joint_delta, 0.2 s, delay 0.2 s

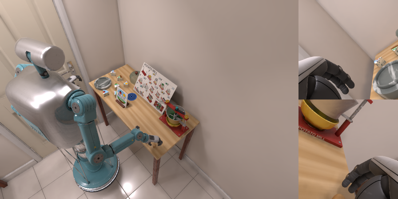R joints -26 18 26 103 -3 -51 46, 263 -537 51, 5 -8 -100, 60 -80 9, 44, tips 15 18 125, 24 76 126, 6 77 125. L joints -32 15 7 126 -6 -29 25, 361 329 160, 48 7 -88, -87 -13 -48, 41, tips 15 -19 125, 24 -75 125, 7 -75 126. Torso joints 452. Base. Camera -248 -805 1211, 56 35 -75, 53 -85 0

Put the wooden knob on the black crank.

R508493495473488523502501t500500500 L500500500500500500500499t500500500i500500500 B500500500
